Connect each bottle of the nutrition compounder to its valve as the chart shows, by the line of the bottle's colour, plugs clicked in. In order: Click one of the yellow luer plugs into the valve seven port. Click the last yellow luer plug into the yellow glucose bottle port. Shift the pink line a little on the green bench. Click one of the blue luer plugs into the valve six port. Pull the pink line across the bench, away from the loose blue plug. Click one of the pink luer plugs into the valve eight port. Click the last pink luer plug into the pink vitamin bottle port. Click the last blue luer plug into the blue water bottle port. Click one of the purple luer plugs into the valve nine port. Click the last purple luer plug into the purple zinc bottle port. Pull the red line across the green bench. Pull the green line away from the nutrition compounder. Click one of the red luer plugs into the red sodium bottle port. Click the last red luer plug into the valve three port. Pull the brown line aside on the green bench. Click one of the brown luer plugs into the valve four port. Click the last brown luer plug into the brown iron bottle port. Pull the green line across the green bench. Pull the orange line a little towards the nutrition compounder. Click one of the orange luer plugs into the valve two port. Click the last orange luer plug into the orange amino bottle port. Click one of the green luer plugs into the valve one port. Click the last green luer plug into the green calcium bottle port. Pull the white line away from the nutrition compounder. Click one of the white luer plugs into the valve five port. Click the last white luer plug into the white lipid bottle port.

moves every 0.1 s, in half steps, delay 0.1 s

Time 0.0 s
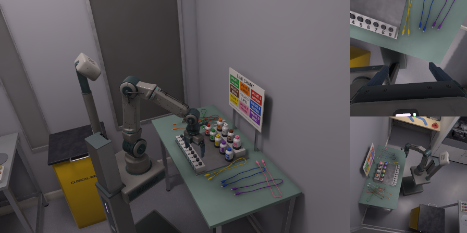C532 R505755558501600500567499426110e428658579

hold
E510503
E535510
E568518
E596525
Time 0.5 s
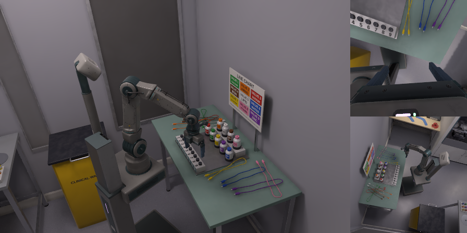C532 R505755558501600500567499426110e428658579

E606528
E594525
E563517
hold
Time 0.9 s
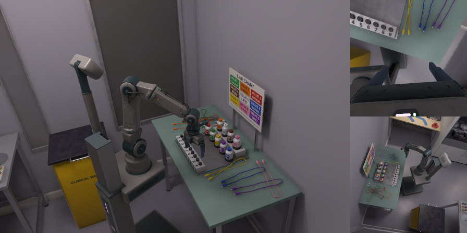C532 R505755558501600500567499426110e428658579

hold
hold
hold
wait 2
R497492517500496500460
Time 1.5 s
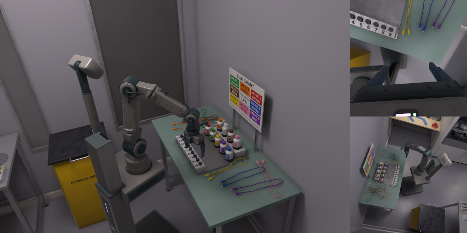C532 R505755558501600500567499426110e428658579

R494480539502492499460
R489466564502486499460
R487456578503482498500
R487454588504478499460
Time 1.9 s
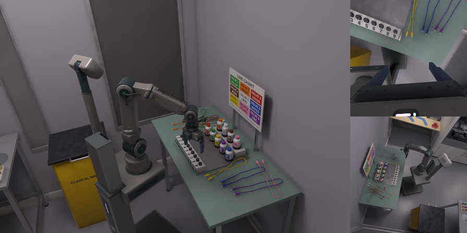C532 R504751565501600500571499430108e423658573

R486458591504476499460
R487464595504474499460
R487472598506472498487
R487482598506470498500
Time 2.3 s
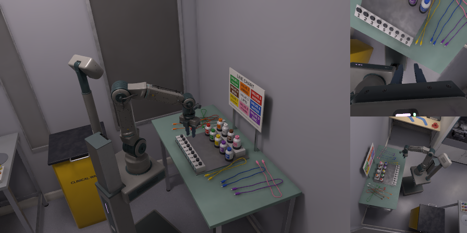C532 R501742584502600503582500443028e417658566

R485492596506466498500
R485502589506466498500
R489508577506466498500
R492512555506470498500
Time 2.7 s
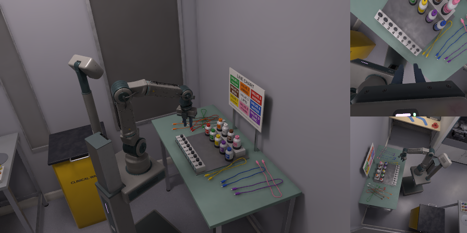C532 R498740604503600507593500463026e418658567

R496510535506474498500
R497506517504484499500
hold
hold
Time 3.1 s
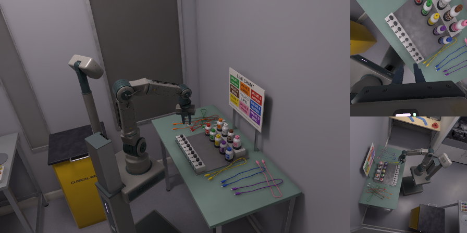C532 R497742612502599511598500481026e420658570

hold
hold
B498500495
B496500487
B492500476
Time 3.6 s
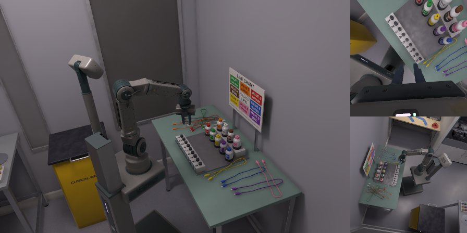C532 R497742612502599511598500481026e420658570

B489500467
B486501458
B483501450
R502500499 B480501442
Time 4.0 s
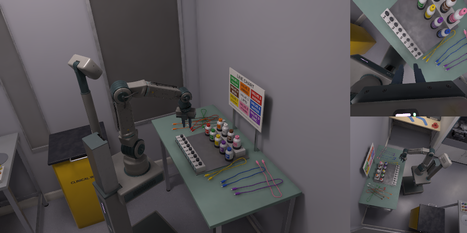C532 R497742599503599511596500470026e415658564

B478501436
B476502429
R499500499 B474502424
B473502421
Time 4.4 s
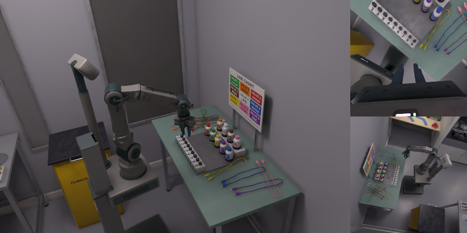C532 R495742579505599510590500455026e409658559

R498498499 B472502418
B471502415
B470503413
B470503414
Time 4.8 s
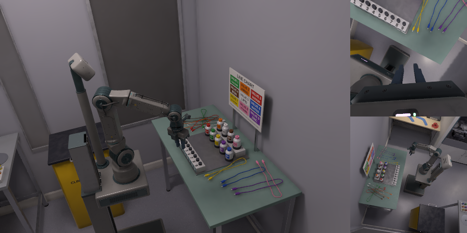C532 R485742551507599509577500436026e397658552

R500500500 B471502416
B472502420
B473502421
B474502424
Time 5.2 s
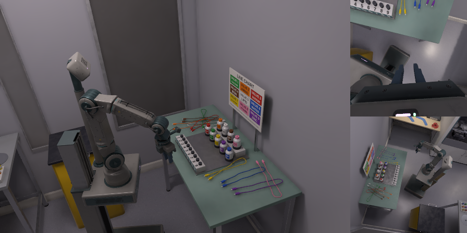C532 R468742525509599507559500419026e383658547

B476502431
B479502438
B481501445
B484501454
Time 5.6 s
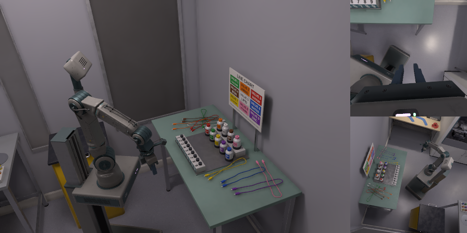C532 R450742507510599505541500409026e371658547

R500500502 B486501462
B490501469
B493501479
R502500500 B496501488
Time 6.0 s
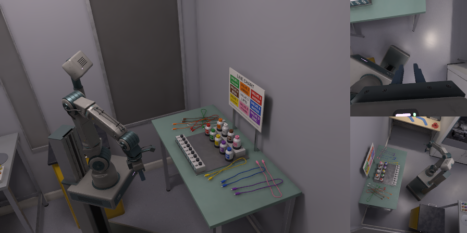C532 R438742499511599504530500405026e364658547

R502500502 B501501493
R502500502 B510501486
B522500471
R503502495 B533499452
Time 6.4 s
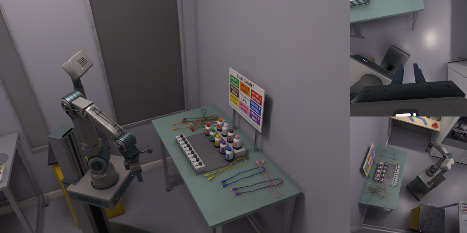C532 R436742498511599503527500404026e364658547

B543498437
B550497428
B555496422
B558495418
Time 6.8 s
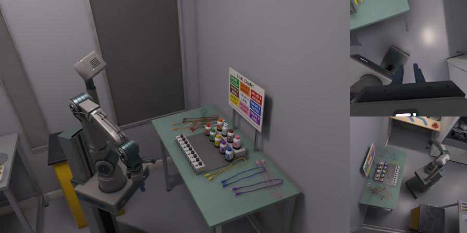C532 R441742480511599502513500401026e377658539

B558495419
B555495423
B550496432
B543497443
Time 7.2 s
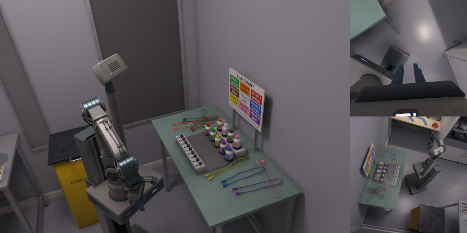C532 R443742452511599499490500400026e393658525

B534498456
B523498470
B511499486
R500498503 B503499502
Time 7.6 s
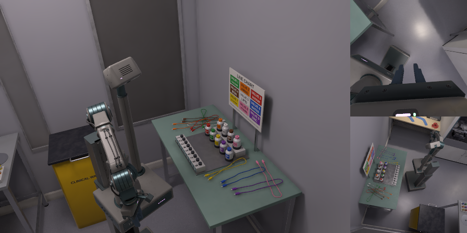C532 R441742435511599498477501403026e402658514

B502499514
R501500502 B505499523
B509499531
B511499540
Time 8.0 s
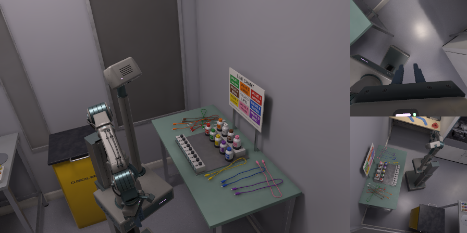C532 R444742435511599498479500402026e403658513

R501500502 B514499549
B516500557
B518500565
B520500572
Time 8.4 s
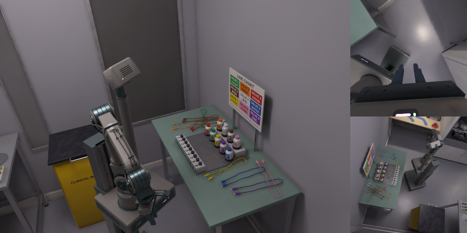C532 R459742437512599499491500400026e409658509

R501500502 B522501578
B523501584
B524501589
B525502591
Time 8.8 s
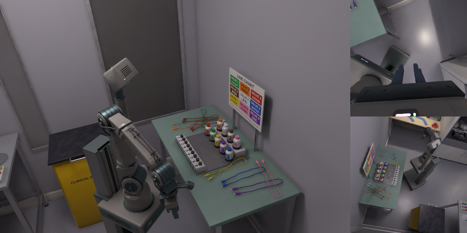C532 R482742444511599502511500401026e418658505

R500500500500498500500 B526502594
B526502595
B525502593
B525502591
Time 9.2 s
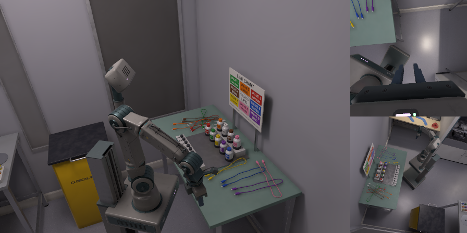C532 R508742459510599504536500407026e431658503

B524502588
B523502583
B522502579
B520502571
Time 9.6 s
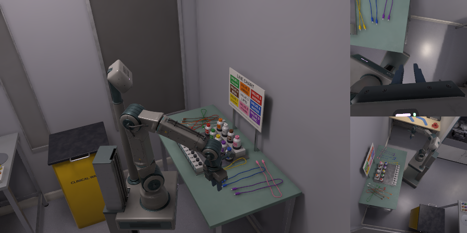C532 R528742479509599507557500418026e443658503

B518502564
B516501556
R498498499 B514501547
B511501538
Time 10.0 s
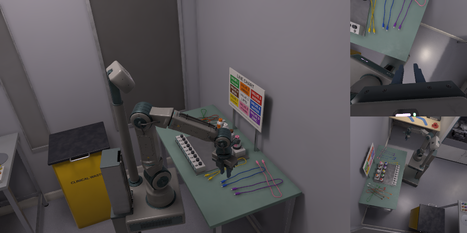C532 R540742498508599508571500430026e452658506

B509501529
R499500497500502500500 B506501518
B503501508
hold
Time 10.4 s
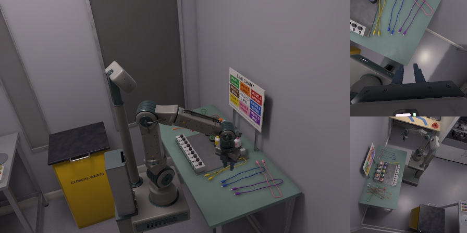C532 R544742508507599509577500437026e456658507

hold
R507500521500498504500 B500500500
R517500548502494510500
R527502578503486517500
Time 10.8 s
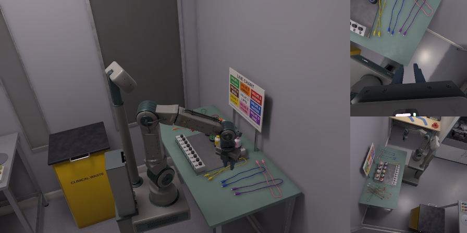C532 R545742509506599509577501437026e458658508

R530506597506480521500
R531508609506478523500
R533510610507476521500
R536508609506472514500
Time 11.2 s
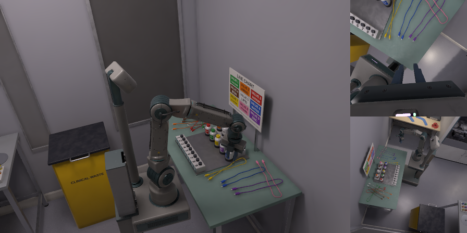C532 R551743528491599512584514447026e472658521

R537504607505470507500
R538496608504470495500
R544492606503470486500
R546490605502474479500
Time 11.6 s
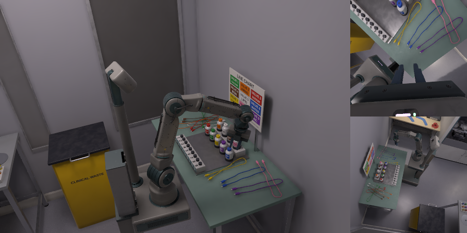C532 R559744550483598512592521466026e485662533

R547492603499478475500
R545496595502484474500
R536498580503490479500e506512534
R522498546503496488500
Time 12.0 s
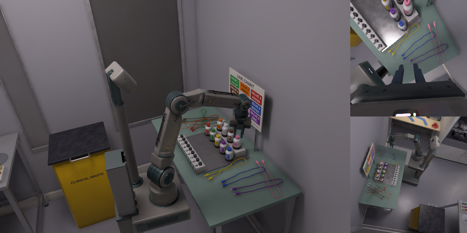C532 R568742572496599510598505482026e488665541

R510500516
R503500499501500498500
hold
hold
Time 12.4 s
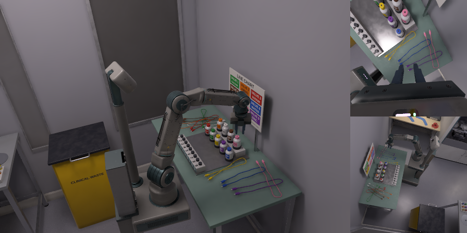C532 R571742578501599511599500484026e488666544

hold
R488514501495504502500
R474532503490510506500
R460546505481516511500
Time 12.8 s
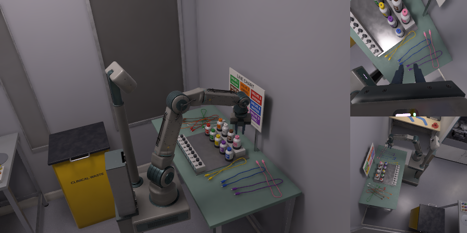C532 R571743578501599510599501483026e488666544

R454550504475522515500
R449552504472524515500
R447552503474524516500
R449554500474524516500
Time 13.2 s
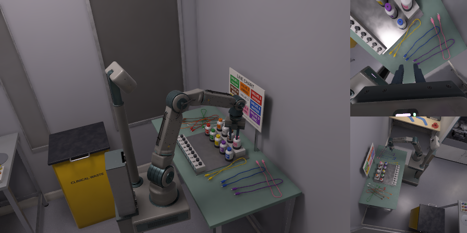C532 R562753579492600495595506469026e488668550

R451558500472524515500
R453564501472524517500
R454568502473526518500e517538560
R455574500474526516500
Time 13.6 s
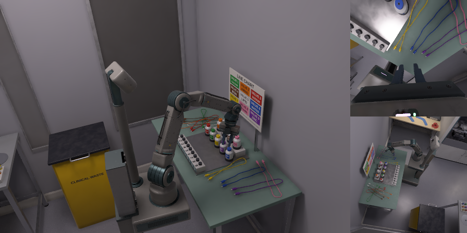C532 R550767579477594477586509449026e491675563

R457580501472524515500
R462584501472524515500
R466588501474524516500
R471592499474524516500
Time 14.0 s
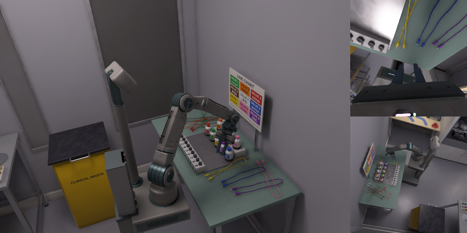C532 R542782580463587466576507435026e495683572

R476592499474524516500e541588558
R482588500477522515500e540590551
R488580501480518513500
R496562500
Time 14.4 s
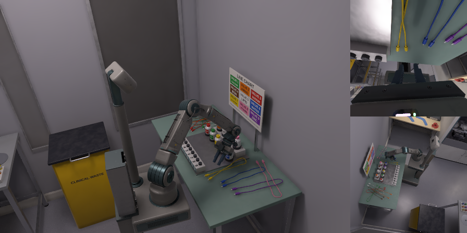C532 R537801580447574459563502422026e503701584

R498546499497504501500
R500528500
R501518498
R503508499500500500500
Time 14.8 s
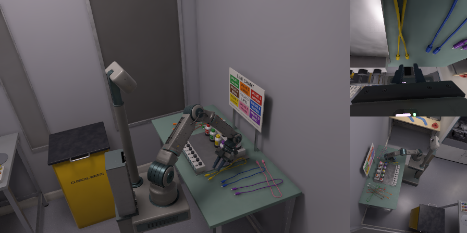C532 R536811580443571458559500419026e508710587

hold
R500500500
hold
R495504497
R478520487500498500500
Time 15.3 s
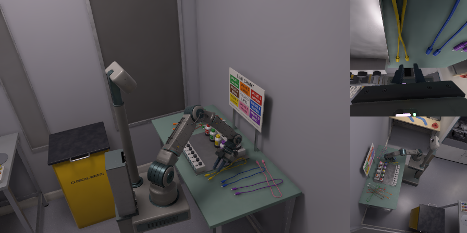C532 R537812580443571458559500419026e508710587

R459538475500496500500
R457542474500496500500
R465538481
R479532488500498500500
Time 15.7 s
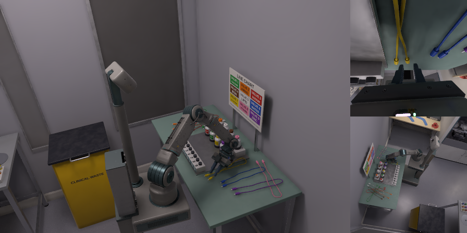C532 R530819576444571457560500420026e507711588

R490526493
R498518499e500514509
R500514500500500500490e498512508
R500510500
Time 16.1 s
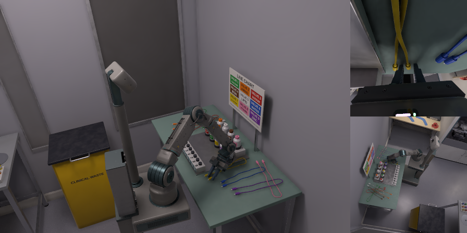C532 R527824574444570457561500421026e507713590

hold
R502510496501500498500
hold
hold
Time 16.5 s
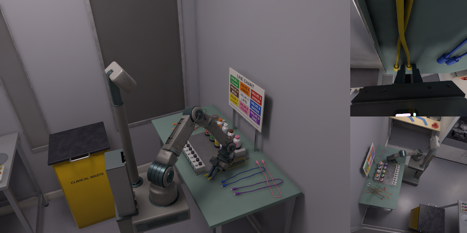C532 R527824575443570457561501421017e506714590

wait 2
R502506496501500498483
R502502496
hold
R502502496
